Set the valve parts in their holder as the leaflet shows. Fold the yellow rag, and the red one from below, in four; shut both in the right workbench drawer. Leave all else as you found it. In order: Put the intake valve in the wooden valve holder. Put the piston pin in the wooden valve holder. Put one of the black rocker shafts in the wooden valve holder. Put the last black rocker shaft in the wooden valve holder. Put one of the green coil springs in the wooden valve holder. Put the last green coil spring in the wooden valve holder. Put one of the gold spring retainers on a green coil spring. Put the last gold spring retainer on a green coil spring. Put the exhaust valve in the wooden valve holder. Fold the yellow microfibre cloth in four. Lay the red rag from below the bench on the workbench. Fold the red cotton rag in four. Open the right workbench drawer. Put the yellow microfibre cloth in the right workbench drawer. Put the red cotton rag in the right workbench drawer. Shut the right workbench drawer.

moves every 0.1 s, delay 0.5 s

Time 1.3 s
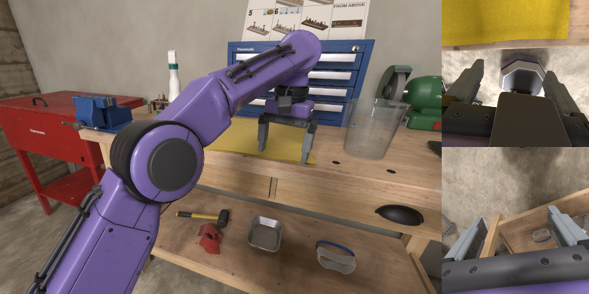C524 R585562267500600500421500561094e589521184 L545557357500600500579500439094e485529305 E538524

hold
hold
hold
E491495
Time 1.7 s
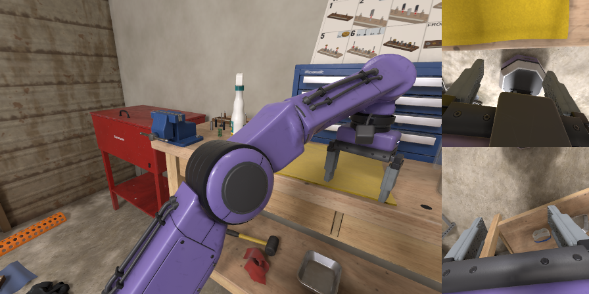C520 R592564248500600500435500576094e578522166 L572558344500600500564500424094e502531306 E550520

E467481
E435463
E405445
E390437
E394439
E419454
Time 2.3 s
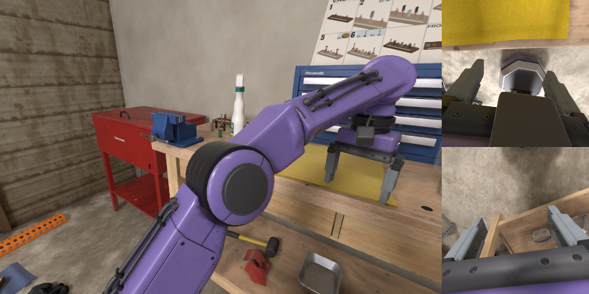C520 R591564249500600500434500575094e579523167 L570559345500600500566500424094e501531306 E549520

hold
hold
hold
hold
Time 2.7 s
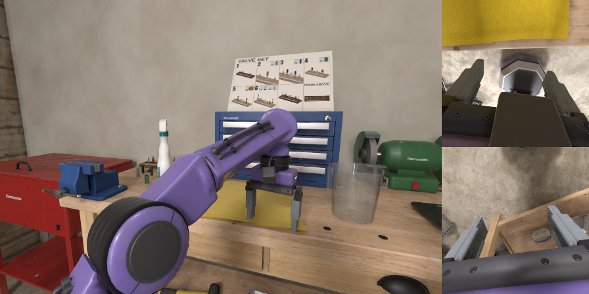C507 R576569281500600500411500546094e595528200 L521564363500600500589500454094e471536301 E528507

hold
hold
hold
R500499500 L500499500
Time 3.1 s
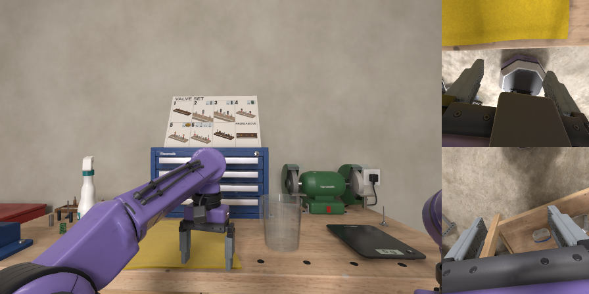C500 R562572297500600500403500526094e598531222 L491567365500600500597500474094e456539293 E515500

R500496500e500497500 L500496500e500497500
R500492500e500492500 L500492500e500492500
R500487500e500486500 L500487500e500486500
R500482500e500481500 L500482500e500481500
R500477500e500477500 L500477500e500477500
R500472500e499474500 L500472500e501475501
R500467499e498472500 L500467500e502475502
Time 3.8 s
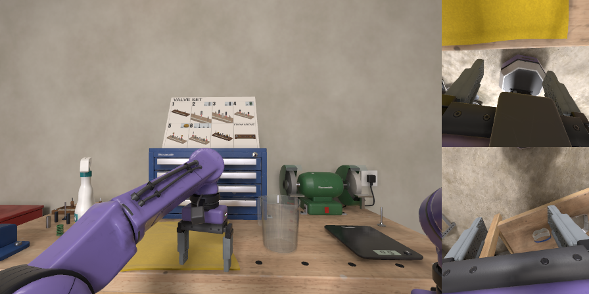C500 R562572297500600500403500525094e598531222 L490567365500600500597500474094e455539293 E515500

R500467499e498471500 L500467500e502474502
R500469500e499471500 L500469500e501473501
R500472500e499471500 L500472500e500472500
R500472500e500472500 L500472500e500472500
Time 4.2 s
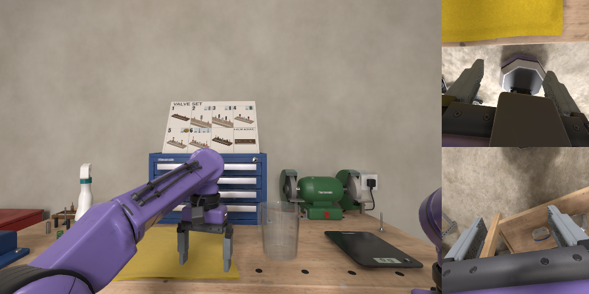C500 R562572297500600500403500525094e598531222 L490567365500600500597500474094e455539293 E515500

R500472500e500472500 L500472500e500472500
R500471500e500472500 L500471500e500472500
R500471500e500472500 L500471500e500472500
R500472500e500472500 L500472500e500472500
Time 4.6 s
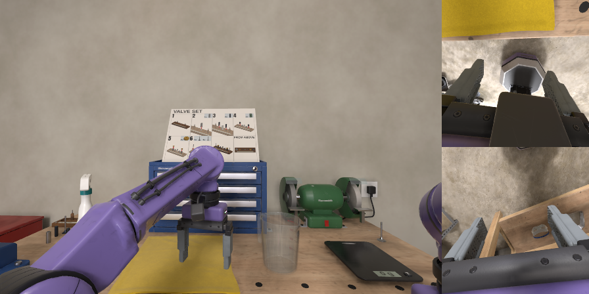C500 R562571297500600500403500525094e597531222 L490566365500600500597500474094e456540294 E515500

R500472500e500472500 L500472500e500472500
R500473500e500472500 L500473500e500472499
R500472500e500472500 L500472500e500472500
R500473500e500472500 L500472500e500472499
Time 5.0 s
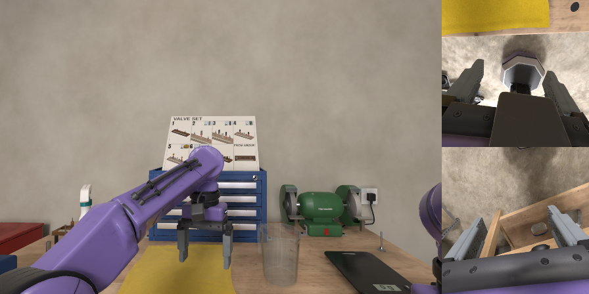C500 R562571297500600500403500525094e597532222 L490565365500600500597500474094e456541294 E515500

R500472500e500472500 L500471500e500472500
R500471500e500472500 L500471500e500472500
R500472500e500472500 L500472500e499471500
R500472499e500472500 L500472500e499471499
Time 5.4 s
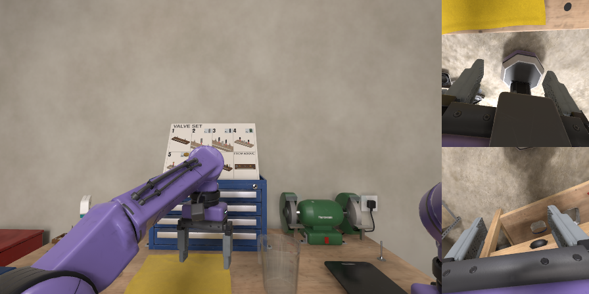C500 R562571297500600500403500525094e597531222 L490566365500600500597500474094e456540294 E515500

R500472499e500472500 L500472500e499471499
R500471500e500472500 L500471499e500472500
R499471500e499472500 L500472499e500473500
R499473500e500473500 L500473500e500473500
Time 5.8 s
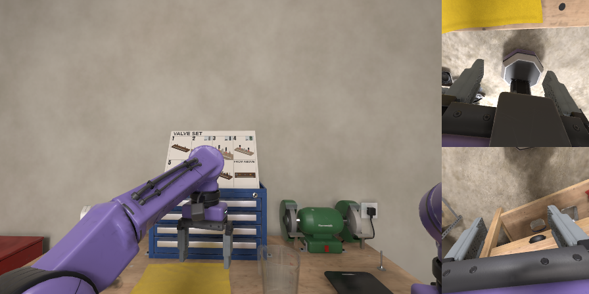C500 R562571297500600500403500525094e597531222 L490565365500600500597500474094e456540294 E515500

R500473500e500473500 L500473500e500473500
R500474500e501473500 L500474500e500472500
R500473500e500473500 L500472500e500473500
R500473500e500473500 L500472500e500473500
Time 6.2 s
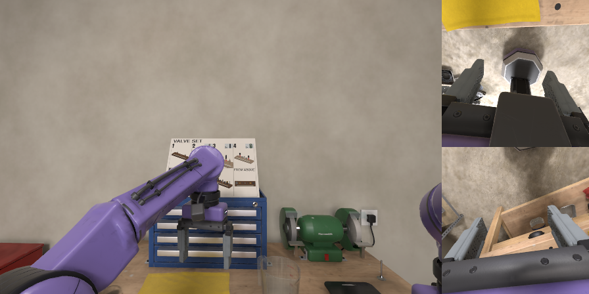C500 R562571297500600500403500525094e597531222 L490565365500600500597500474094e456540294 E515500

R500473500e500473500 L500473500e500472500
R500476500e502473500 L500477500e499471498
R500480500e503475500 L500481500e497470497
R500485500e503482500 L500485500e498477498
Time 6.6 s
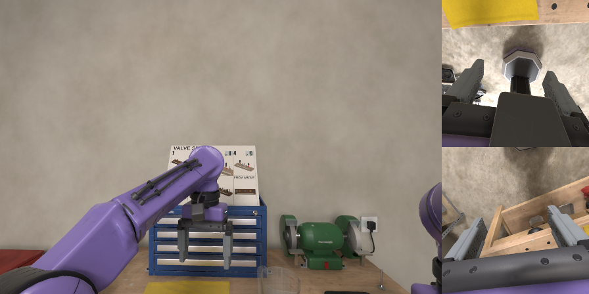C500 R562571297500600500403500525094e597531222 L490566365500600500597500474094e456540294 E515500

R500491500e501489500 Le498487499
hold
hold
hold
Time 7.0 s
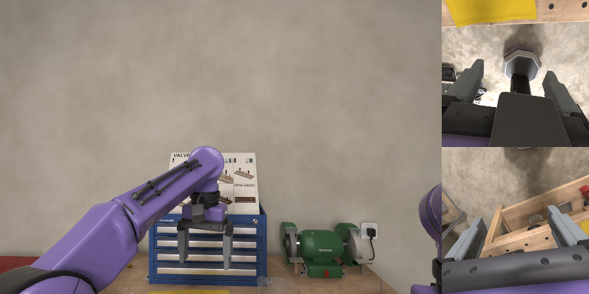C500 R562571297500600500403500525094e597532222 L490566365500600500597500474094e456541294 E515500

E505508
E521532
E543566
L500499500 E564597
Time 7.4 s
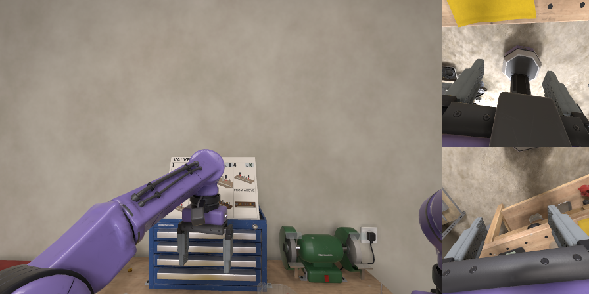C500 R562573297500600500403500525094e598531222 L490567365500600500597500474094e455539293 E515500

E576615
E575614
E561593
E538558
hold
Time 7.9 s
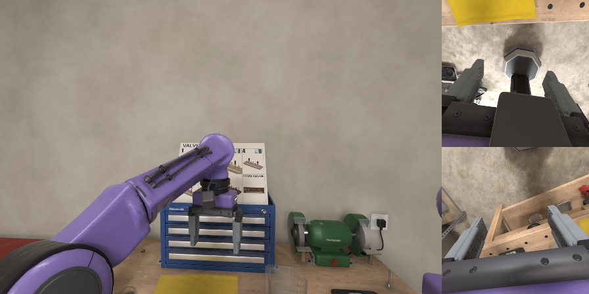C509 R569569290500600500406500535094e597527212 L504564364500600500594500465094e462536297 E521509

hold
hold
hold
hold
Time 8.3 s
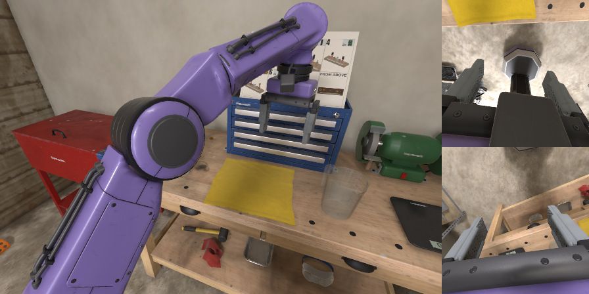C532 R584559270500600500419500559094e590517187 L541553359500600500581500441094e483525306 E536532

hold
E497501
E481504
E452511
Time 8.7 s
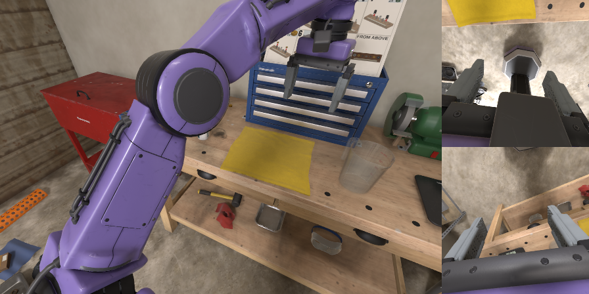C538 R586556266500600500423500564094e587515183 L550551357500600500577500436094e488523307 E540538

E417518
E386525
E366529
E360530
E370528
E394523
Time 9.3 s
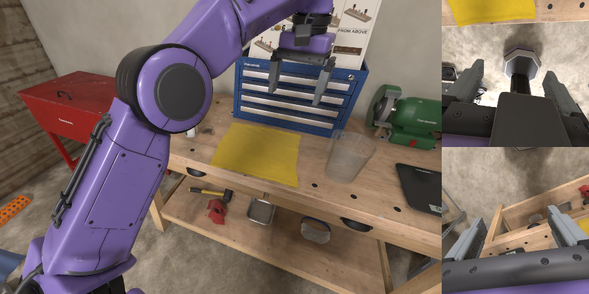C540 R579555279500600500414500552094e593514197 L530550364500600500586500448094e476522305 E531540

E430516
hold
hold
hold
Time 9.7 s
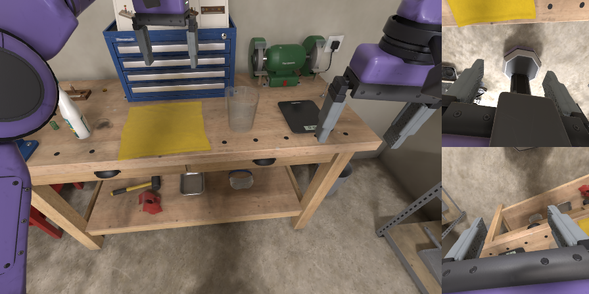C546 R546553312500600500400500505094e596512246 L462548363500600500600500495094e442520286 E503546

hold
hold
hold
L499502498500504501500
